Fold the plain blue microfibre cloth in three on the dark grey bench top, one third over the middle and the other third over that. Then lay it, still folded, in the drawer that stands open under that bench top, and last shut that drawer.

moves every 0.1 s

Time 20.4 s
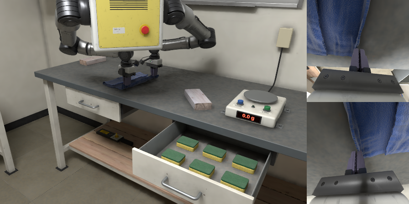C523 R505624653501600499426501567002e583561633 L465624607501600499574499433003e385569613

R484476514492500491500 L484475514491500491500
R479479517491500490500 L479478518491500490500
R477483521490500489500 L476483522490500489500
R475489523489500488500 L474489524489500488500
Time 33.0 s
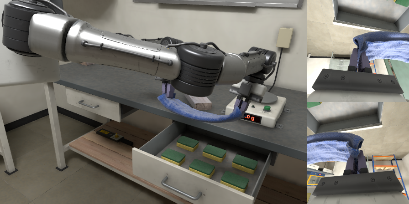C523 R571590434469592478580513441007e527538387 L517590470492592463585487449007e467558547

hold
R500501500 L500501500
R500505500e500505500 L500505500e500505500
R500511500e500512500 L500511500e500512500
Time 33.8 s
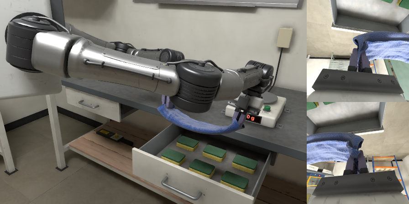C523 R571600433469592478580513441007e527548388 L517601470492592463585487449007e466568547

R500522500e500522500 L500522500e500522500
R500520500e500521500 L500521500e500521500
R500519500e500520500 L500520500e500520500
R500520500e500520500 L500520500e500520500
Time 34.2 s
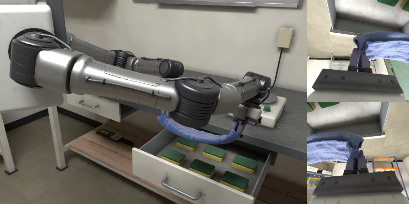C523 R571611434469593478580513441007e527558387 L517611470492592463585487449007e466578547

R500521500e500521500 L500520500e500520500
R500520500e500520500 L500519500e500520500
R500519500e500520500 L500519500e500520500
R501517500e500519500 L500518500e501519500
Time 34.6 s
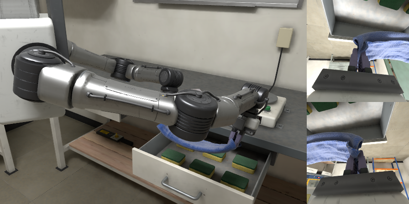C523 R571620434469592478580513441007e527567387 L517620470492592463585487449007e466587547

R500513500e501516499 L500513500e502516501
R500506500e500509499
hold
hold
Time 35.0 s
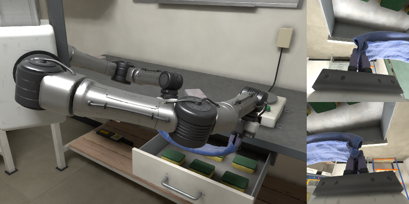C523 R571622434469593478580513441007e527571387 L517622470492592463585487449007e467590547

L500502500
hold
hold
hold
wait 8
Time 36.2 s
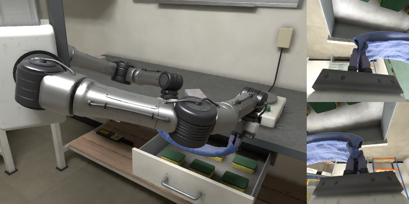C523 R571622434469592478580513441007e527571387 L517622470492592463585487449007e467591547

R501512501 L501513502
R502525501501501499500 L502526503501501499500
R500535502502502499500 L501535503502501499500
R500539501 L501539502502501498500
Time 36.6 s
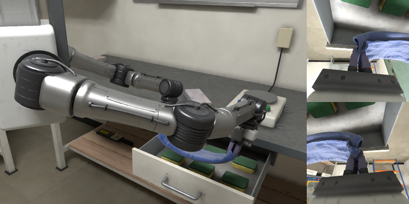C523 R572630434469593480580513441007e526576389 L518630471492593464585487449007e465595546

R501540500501501498500 L500541501502502499500
R501540500 L500540500502502499500
R500539498500500497500 L499539499502501500500
R499538497500500497500 L498538498503501501500e497512490
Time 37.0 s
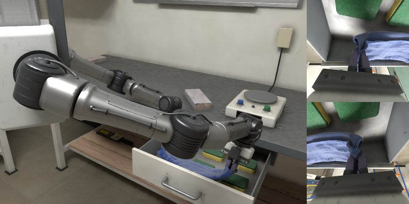C523 R572650434472594481580512441007e524584393 L518650471493594467584488447007e462602543

R498536496500500498500 L497536497e498510490
R500534496499500498500 L497534498
R502530497 L496530501
R503527497500500499510 L495526502501500500510
